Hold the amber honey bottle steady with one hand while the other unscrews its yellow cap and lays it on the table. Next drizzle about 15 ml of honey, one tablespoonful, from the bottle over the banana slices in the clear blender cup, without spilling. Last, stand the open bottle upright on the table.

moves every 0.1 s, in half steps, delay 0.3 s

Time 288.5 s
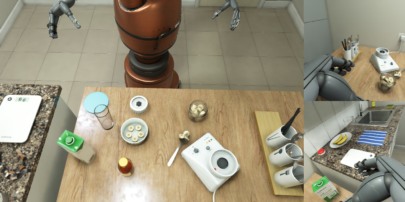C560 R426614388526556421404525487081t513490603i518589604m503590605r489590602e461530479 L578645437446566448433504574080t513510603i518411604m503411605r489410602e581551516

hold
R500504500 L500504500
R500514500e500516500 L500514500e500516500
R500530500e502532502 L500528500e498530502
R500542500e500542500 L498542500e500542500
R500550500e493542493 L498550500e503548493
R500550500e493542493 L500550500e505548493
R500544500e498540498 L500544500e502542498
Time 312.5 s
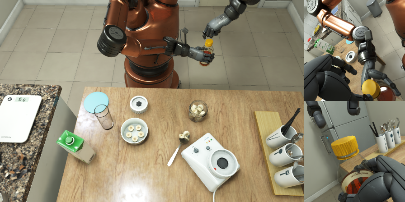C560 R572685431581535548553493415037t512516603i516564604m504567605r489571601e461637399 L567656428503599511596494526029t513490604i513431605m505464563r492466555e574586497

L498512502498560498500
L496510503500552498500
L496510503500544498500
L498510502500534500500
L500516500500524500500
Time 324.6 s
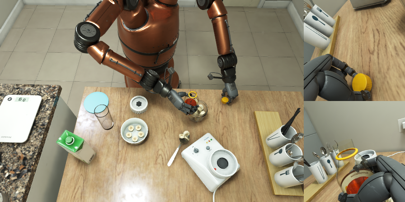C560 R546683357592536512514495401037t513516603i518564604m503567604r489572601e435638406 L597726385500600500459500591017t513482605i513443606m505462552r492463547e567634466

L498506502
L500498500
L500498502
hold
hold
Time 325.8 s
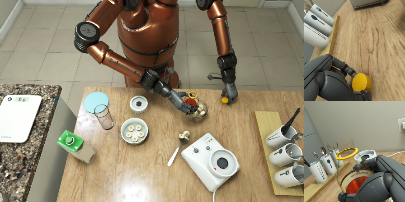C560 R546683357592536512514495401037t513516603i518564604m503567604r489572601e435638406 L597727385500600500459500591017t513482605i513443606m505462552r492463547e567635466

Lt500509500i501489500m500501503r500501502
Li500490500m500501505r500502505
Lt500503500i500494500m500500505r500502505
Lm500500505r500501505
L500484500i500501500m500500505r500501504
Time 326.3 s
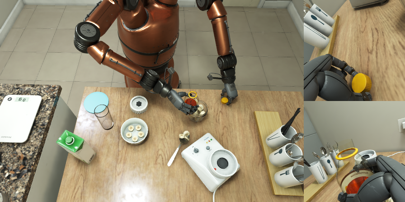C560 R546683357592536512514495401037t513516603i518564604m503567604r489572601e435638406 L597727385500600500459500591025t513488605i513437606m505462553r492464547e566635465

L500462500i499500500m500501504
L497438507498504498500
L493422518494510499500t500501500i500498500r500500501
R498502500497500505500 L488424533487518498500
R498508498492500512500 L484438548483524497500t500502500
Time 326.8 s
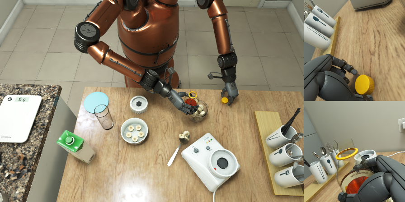C560 R546683357592536512514495401037t513516603i518564604m503567604r489572601e435638406 L597724384500600500459500591031t513491605i513431606m505463561r492466555e566632466

R500516498487500521500 L480446556481528495500t500502500i500498500
R498524498485500527500 L478448557479530496500t500502500
R495526497481500530500 L477448555479530498500t500503500i500497500
R495526497479500532500 L477448555479530498500
R495522497480500534500 L479450553479530498500t500503500i500497500
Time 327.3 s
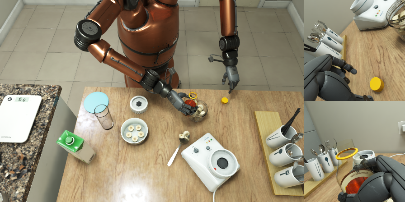C560 R545686357589544510515491402037t513516603i518564604m503567604r489571601e438633405 L593706393501599487476513596033t513492605i513429606m505464562r492466555e575610477

R496520499482500534500 L481454550481528497500
R496518499480500534500 L483462544484524499500t500502500
R496516499479502532500 L487472531487518498500
R498516498479502532500 L493484519494510499500
R500514500480500534500 L496494509498504500500
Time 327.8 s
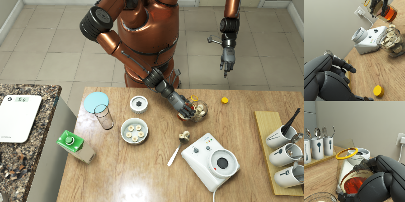C560 R543694355573569500520478404037t513516603i518564604m503567604r489571601e451619404 L587692407498595468504532595038t513496605i513425606m505464562r492466555e590602498

R500512500480500534500 L498498502
R500512502480500534500 L500500500
R500510502481500532500
R500508502483500529500
R498508502486500525500
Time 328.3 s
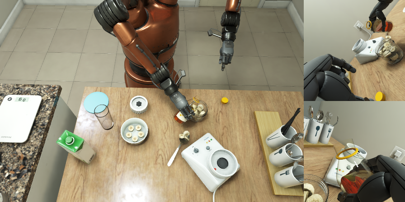C560 R542699354549586484528467410037t514516603i518564604m503567604r489571601e467610405 L585688411496593463512537592040t513497605i513425606m505464562r492466555e595601506

R498506502487500521500
R498502502492500512500
R500498502497500505500
hold
hold
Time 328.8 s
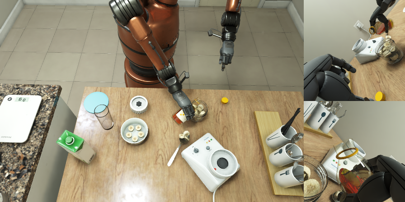C560 R541702354527592470537462415037t514515604i518564604m503567604r490571601e479606407 L585688411495593463512537592040t513497605i513425606m505464562r492466555e595602506

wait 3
R500498502
Rt503544480r502491499
hold
hold
R500500500497500507500
R500502498492500512500
R499502496489500518500
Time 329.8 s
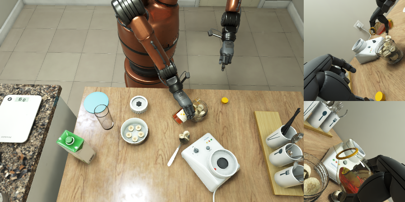C560 R541702354525592469537461416037t514515603i518564604m504567604r491571601e480606408 L585688411495593463512537592040t513497605i513425606m505464562r492466555e595602506

R499500494488500523500
R499496496486500525500
R500492498484500523500
R500488500484500523500
R500484502486500525500t505547476i498471491m500483496r499492500e527492513
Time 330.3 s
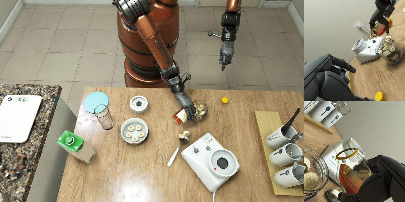C560 R541702352514592463542460418037t514515603i518564604m504567604r491571601e486606409 L585688411495593463512537592040t513497605i513425606m505464562r492466555e595602506

R500482502486500525500
R500482502485500521500
R500486502489500516500
R500488502492500514500
hold
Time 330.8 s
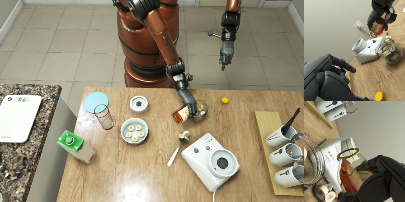C560 R540699352494586450551460424037t514516603i514564604m503566605r489570601e494604413 L585688411496593463512537592040t513497605i513425606m505464562r492466555e595602506

hold
hold
hold
hold
hold
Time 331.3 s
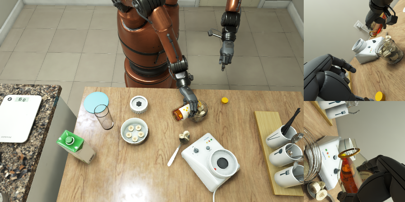C560 R540697351486582445555460427036t515516603i513564604m502565605r489570602e497603415 L585688411495593463512537592040t513497605i513425606m505464562r492466555e595602506

hold
hold
hold
hold
hold
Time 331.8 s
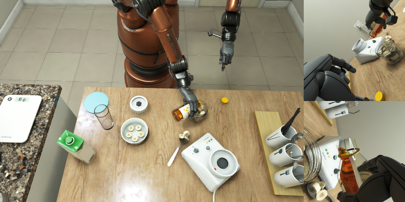C560 R540697351486582445555460427036t515516603i513564604m502565605r489570602e497603415 L585688411495593463512537592040t513497605i513425606m505464562r492466555e595602506

hold
hold
hold
hold
hold
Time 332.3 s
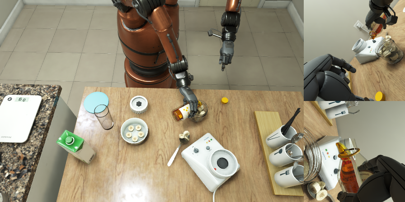C560 R540697351486582445555460427036t515516603i513564604m502565605r489570602e497603415 L585688411495593463512537592040t513497605i513425606m505464562r492466555e595602506

hold
hold
hold
hold
hold
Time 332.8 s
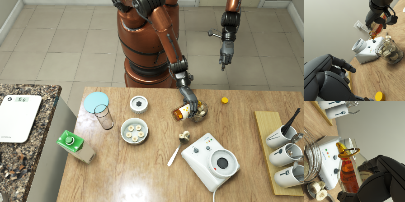C560 R540697351486582445555460427036t515516603i513564604m502565605r489570602e497603415 L585688411495593463512537592040t513497605i513425606m505464562r492466555e595602506

hold
hold
hold
hold
R502492502495500507500
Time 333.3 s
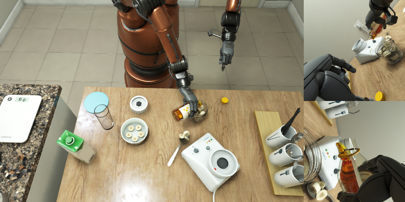C560 R540697351486582445555460427036t515516603i513564604m502565605r489570602e497603415 L585688411495593463512537592040t513497605i513425606m505464562r492466555e595602506

R503488504490500514500
R503490504494500511500
hold
R498498498502500498500
R498500500503500495500
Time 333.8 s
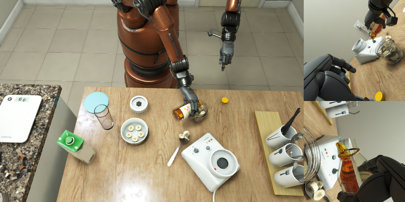C560 R540696352482579442557460428036t515516603i513564604m502565605r489570602e499603416 L585688411495593463512537592040t513497605i513425606m505464562r492466555e595602506

hold
R500498502500500498500
hold
hold
hold
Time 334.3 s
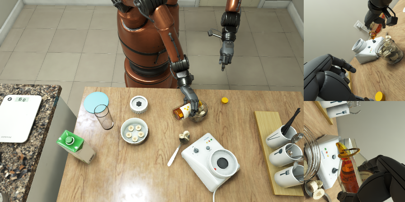C560 R540696352482580443557461428036t515516603i513564604m502565605r489570602e499602416 L585688411495593463512537592040t513497605i513425606m505464562r492466555e595602506

hold
hold
hold
hold
hold
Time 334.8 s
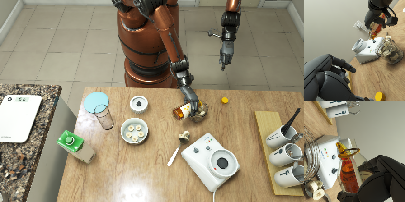C560 R540696352483580442557460428036t515516603i513564604m502565605r489570602e499603416 L585688411495593463512537592040t513497605i513425606m505464562r492466555e595602506

hold
hold
hold
hold
hold
